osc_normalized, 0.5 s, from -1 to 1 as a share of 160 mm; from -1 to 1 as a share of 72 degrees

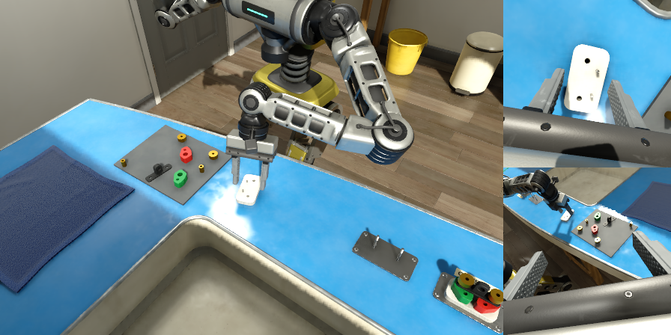R 250 -246 323, 46 77 -44, 86 -50 2, 110. L 385 236 33, 28 15 -95, 48 -88 0, 57. Base. Camera 784 671 688, -48 -51 -72, -71 70 -3

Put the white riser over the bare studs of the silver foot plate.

[0.000, 0.000, 0.000, 0.000, 0.000, 0.000, -1.00, -0.001, 0.002, -0.082, 0.000, 0.000, 0.000, -0.04, 0.000, 0.000, 0.000]
